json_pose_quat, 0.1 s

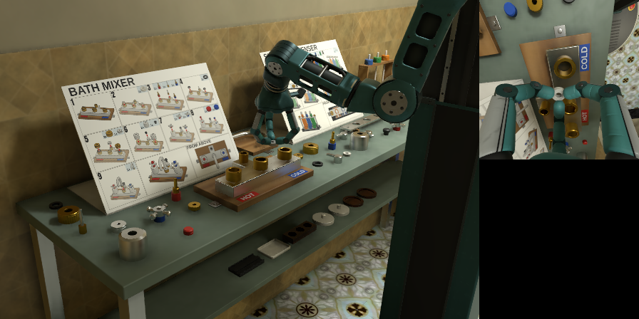R 140 -374 94, 0 -1 -100, 62 78 -1, 17, tips 0 -17 136, 14 8 137, -14 8 136. Base. Camera 1042 366 526, -67 -64 -38, -69 72 1
{"arm": {"position": [0.140, -0.374, 0.094], "rotation": [0.001, 0.330, 0.944, -0.004], "gripper": 0.017, "thumb": [0.000, -0.017, 0.136], "index": [0.014, 0.008, 0.137], "middle": [-0.014, 0.008, 0.136]}, "base": [0.000, 0.000, 0.000]}

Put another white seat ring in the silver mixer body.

{"arm": {"position": [0.184, -0.365, 0.093], "rotation": [0.003, 0.330, 0.944, -0.001], "gripper": 0.002, "thumb": [0.000, -0.014, 0.135], "index": [0.010, 0.005, 0.134], "middle": [-0.011, 0.005, 0.134]}}
